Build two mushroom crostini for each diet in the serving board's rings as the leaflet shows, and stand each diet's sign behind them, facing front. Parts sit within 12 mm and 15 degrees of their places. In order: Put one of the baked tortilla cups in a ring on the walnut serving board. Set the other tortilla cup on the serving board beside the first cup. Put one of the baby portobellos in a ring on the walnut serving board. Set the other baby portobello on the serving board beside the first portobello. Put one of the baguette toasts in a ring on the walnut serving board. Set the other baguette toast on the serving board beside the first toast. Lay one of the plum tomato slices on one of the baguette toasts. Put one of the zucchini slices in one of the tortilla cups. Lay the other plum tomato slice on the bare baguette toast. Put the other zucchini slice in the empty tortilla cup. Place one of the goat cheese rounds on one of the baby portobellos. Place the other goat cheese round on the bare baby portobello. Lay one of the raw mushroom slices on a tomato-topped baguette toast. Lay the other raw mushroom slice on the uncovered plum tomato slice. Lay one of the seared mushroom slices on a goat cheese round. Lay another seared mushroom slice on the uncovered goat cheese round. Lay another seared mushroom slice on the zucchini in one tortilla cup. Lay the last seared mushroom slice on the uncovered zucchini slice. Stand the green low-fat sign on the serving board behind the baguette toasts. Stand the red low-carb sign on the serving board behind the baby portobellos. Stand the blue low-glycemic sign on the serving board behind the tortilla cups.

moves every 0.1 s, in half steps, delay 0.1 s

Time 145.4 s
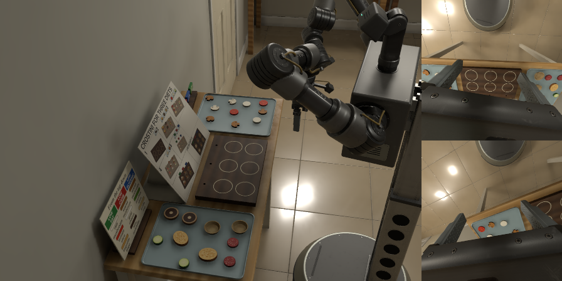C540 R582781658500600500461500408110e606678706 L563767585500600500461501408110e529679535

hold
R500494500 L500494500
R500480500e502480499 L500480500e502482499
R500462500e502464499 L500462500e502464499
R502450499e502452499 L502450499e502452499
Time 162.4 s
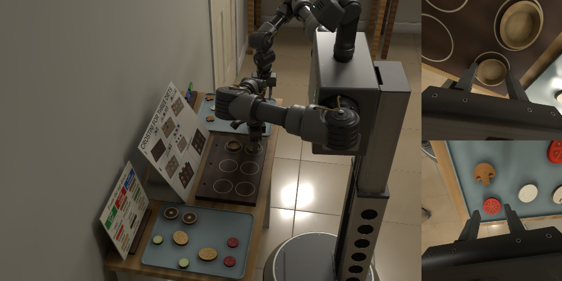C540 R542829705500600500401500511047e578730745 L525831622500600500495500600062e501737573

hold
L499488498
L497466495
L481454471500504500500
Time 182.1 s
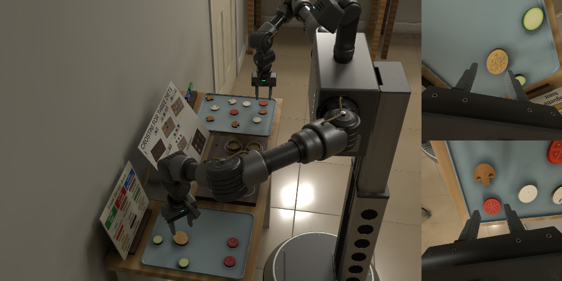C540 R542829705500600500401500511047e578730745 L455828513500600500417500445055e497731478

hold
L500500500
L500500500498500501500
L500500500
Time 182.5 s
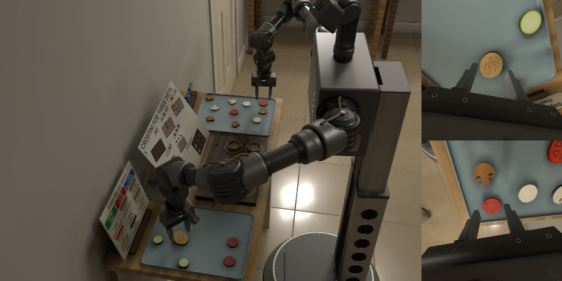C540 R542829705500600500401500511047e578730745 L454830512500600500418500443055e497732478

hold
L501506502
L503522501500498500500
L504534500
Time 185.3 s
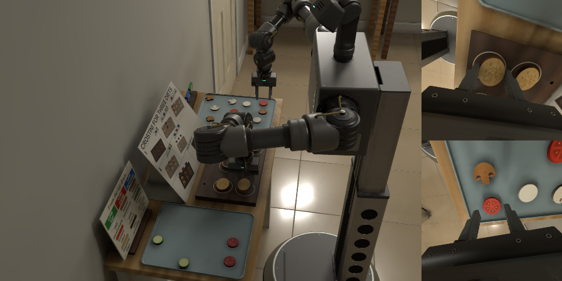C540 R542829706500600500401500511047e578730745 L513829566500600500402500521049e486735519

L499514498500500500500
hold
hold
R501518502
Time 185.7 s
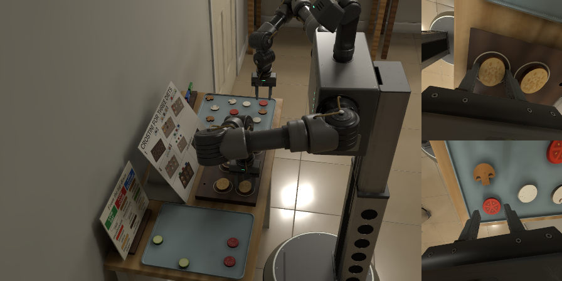C540 R542829705500600500401500511047e578730745 L513831566500600500402500521049e486736519

R499536503
R501538502502500499500
R500526500502500499491 L500500500500500500507
R499512498
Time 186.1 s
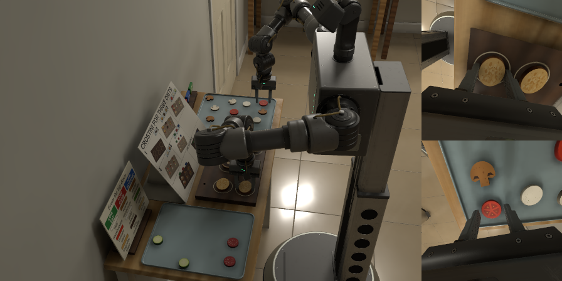C540 R542835706501600500401500511047e575733744 L513831566500600500402500521049e486736519

hold
R500500500
R500496500 L499496498
R499476498 L497478495
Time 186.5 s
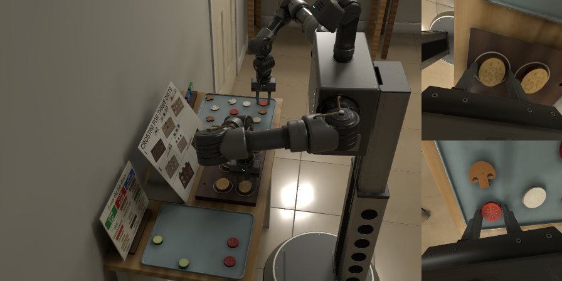C540 R542836706501600501401501511039e575733744 L513831566500600500402500521056e486736519

R496454488498502501500 L491460487500500500486
R485440456501506502500 L470458453
R471440420501508502500 L444468416
R459458386502510499500 L426486389e524472365
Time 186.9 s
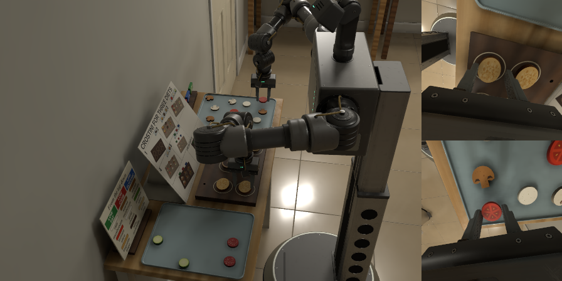C540 R540827701499600500401499514039e569730743 L509824560500600499402500521042e487729507

R450480369499512498500 L420500381e536478363
R450496364499512498500 L418504382e544484373
R452500369500514500500e342498391 L422502385e548490386
R456500368500514500500e352498375 L420498386501500502500e552494402
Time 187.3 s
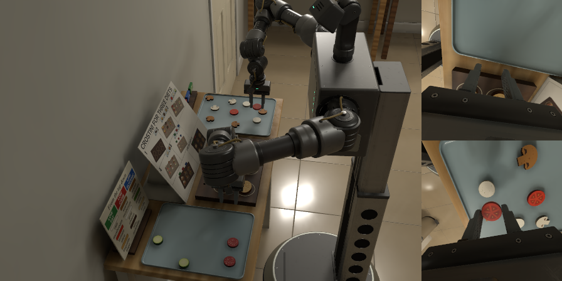C540 R530823675500600500402500522039e536729726 L493824537501600500402501521042e495726481

R454498369500516500500e375498371 L422500385e548492418
R451498363498516501500e395502367 L420502381
R451498363498516501500e412500365 L420502381
R453500367500516500500 L422504385
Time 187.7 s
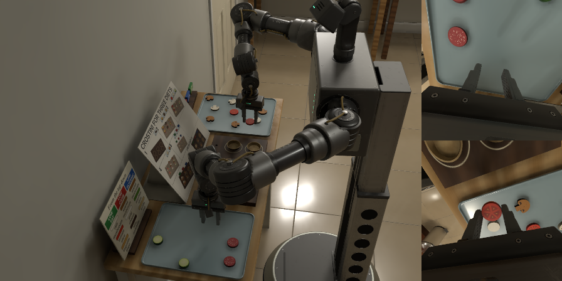C540 R521823648500600501405500532039e514728699 L477824513500600500402500521042e504724467

R452498369500516500500e438494363 L424502388
R451498368498516501500e451478363 L432504400
R451498368498516501500e465480363 L443512417
R451498368498516501500 L461522446
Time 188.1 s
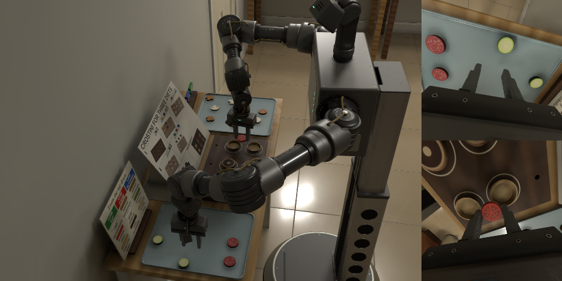C540 R511823622500600501409500543039e503726671 L462825492501600501402500521042e506725463

R453498367500516500500 L479526472
R451498368500514500500 L493518490
R454498369499514503500
R455500375499512503500
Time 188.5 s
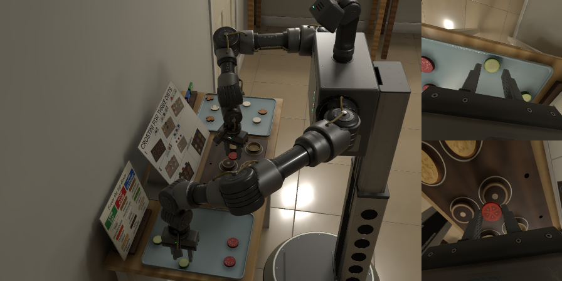C540 R501823595501600501415501552039e501727645 L458830486500600500402500521042e506728464

R461502387499512503500 L501498502
R466514410498510501500
R475526437498508501500
R484532468
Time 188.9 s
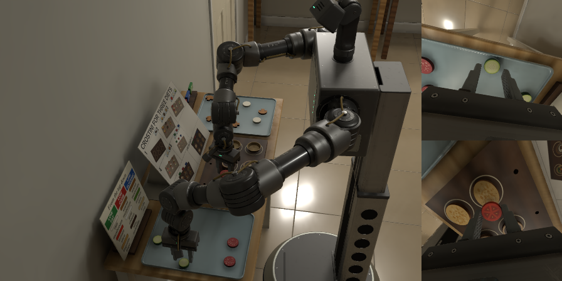C540 R493824573501600501419500559039e504731626 L458830486500600500402500521042e506728464

R495530489
R499520503
hold
hold
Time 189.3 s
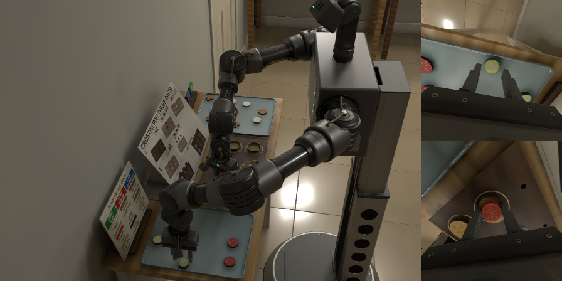C540 R492829570500600500420500560039e505734624 L458830486500600500402500521042e506728464

hold
L499516498
L499528498
L500530500
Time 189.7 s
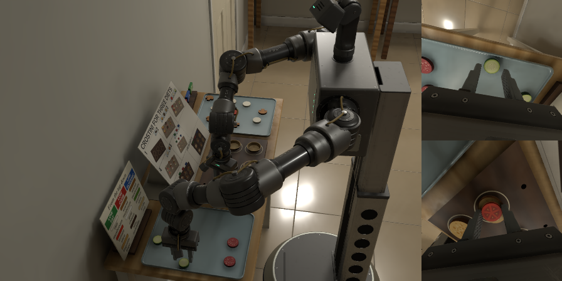C540 R492829570500600500420500560039e505734624 L458831486500600500402500521042e505729465

R499500503500500500508 L500520500498500501491
L500510500
hold
hold
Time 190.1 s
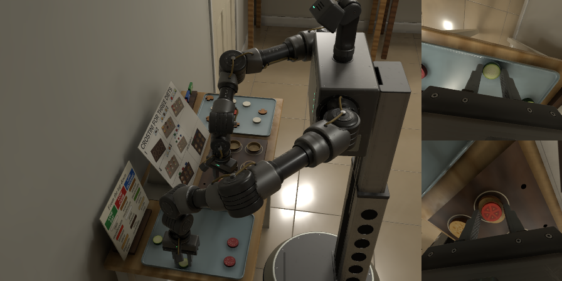C540 R492829571500600500420500560047e505734624 L458835486500600499402500521034e505731465

R500498500 L500496500
R500480504 L501478502
R502462517 L502456508
R506460557 L512436537
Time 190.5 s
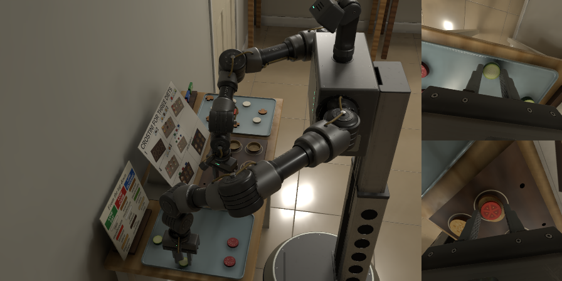C540 R492826572500600500420500560047e504731626 L458831486500600499402500521033e505729464

R514472600 L523430569e500456500
R516486631e480480624 L533450602e488470517
R517496641e487482630 L540478623e475488535
R515500638 L540498630e463500552
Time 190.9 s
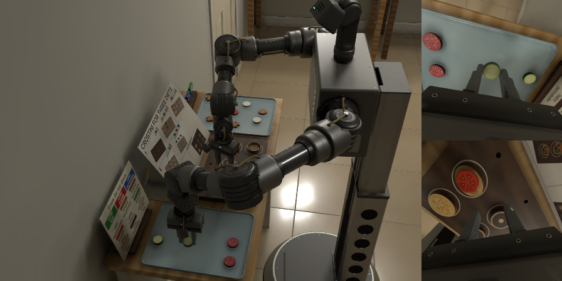C540 R495822594500600500420500560047e501727649 L464821504499600499402499521033e503723467

R515502638 L540502630e459504561
R515500636 L542500629502500499500e458506573
R518502639 L545500630e458508581
R518502639 L542500629e459506588
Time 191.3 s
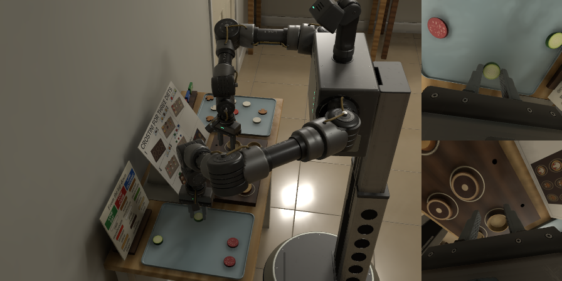C540 R498822622500600500420500560047e504725676 L473821530499600499402500521033e495724481

R518502639 L543500631e461508600
R518502639 L543502631e464508606
R516500635 L540500628e470508609
R515502638 L542500629e476510617
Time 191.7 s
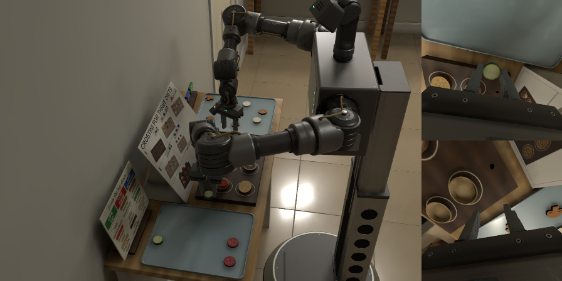C540 R502822650500600500420500560047e515723701 L481822556500600500402500521033e488725503

R516502635 L541500627e484510620
R517500637 L543498631e491508625
R517504632 L542500629e498510624
R515514615 L542500629e507508626
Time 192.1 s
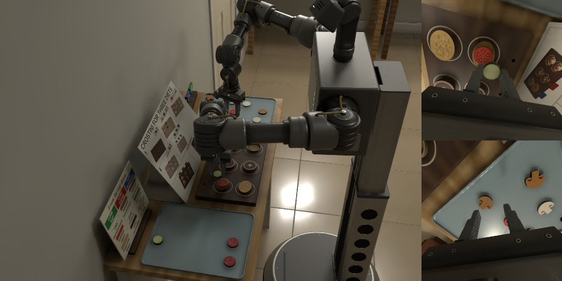C540 R505823677500600500420500559047e532722722 L490821582500600500402500521033e486727528

R511524593 L541500627e517488632
R505530555 L541500627e526484632
R502532526 L538500624
R501522506 L538504615
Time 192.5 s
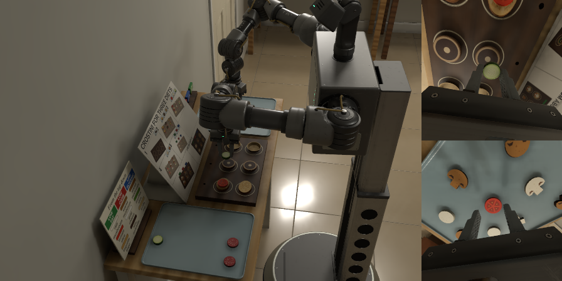C540 R507829691500600500420500559047e540726729 L499822608500600500402500521033e491726554

L533506602
L528516582
L519526560
L509532531
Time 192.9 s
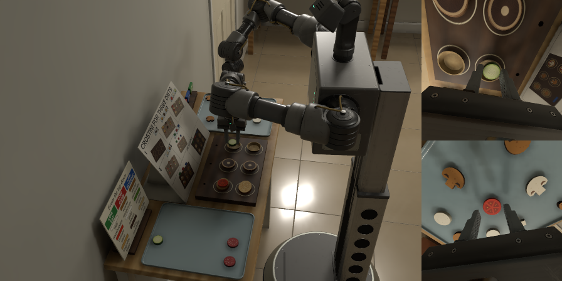C540 R507830691500600500420500560047e540726729 L504825626500600499402500521033e499730571

L503530510
L499520498
L498508496
hold
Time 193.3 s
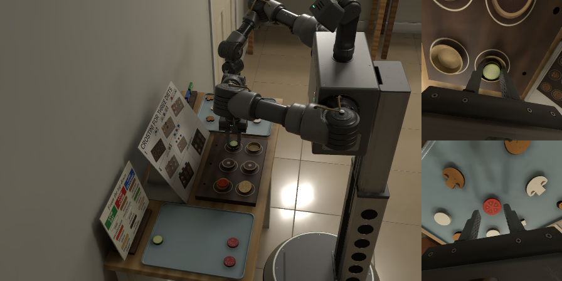C540 R507830690500600500420500560047e540726729 L505829627500600500402500521034e500733573

R501500502
hold
hold
R501516502
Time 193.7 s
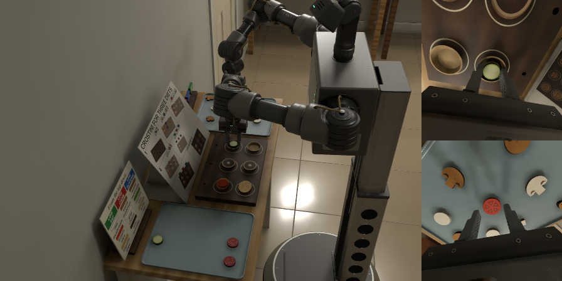C540 R507830691500600500420500560047e540726729 L505829627500600500402500521033e500733572

R500532504
R500536504 L500500500
R498526501500500500491 L500500500500500500509
hold
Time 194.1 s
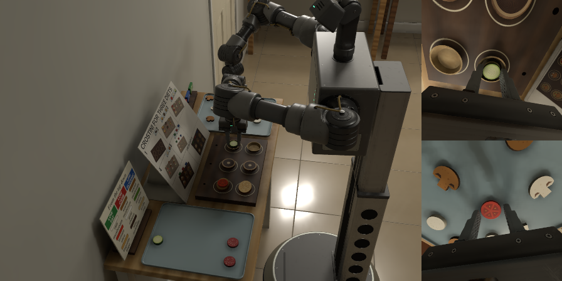C540 R507836691500600500420500560047e540730728 L505829627500600500402500521034e500733572

hold
hold
R502496499 L499496498
R501478497 L497478495500502500500
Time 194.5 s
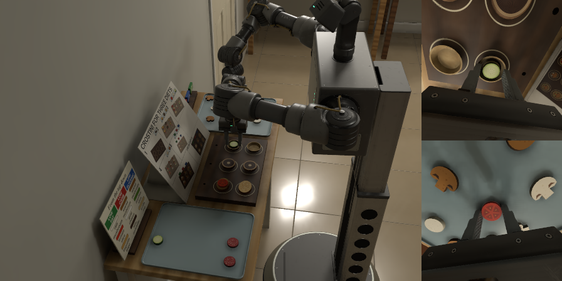C540 R507836691500600500420500560039e539730728 L505829627500600500402500521042e500733572

R501456488 L493460481500504500500
R503438456 L478462442500510500500e468460445
R504438419 L461476401500518500500
R505456386 L449488371500522500500
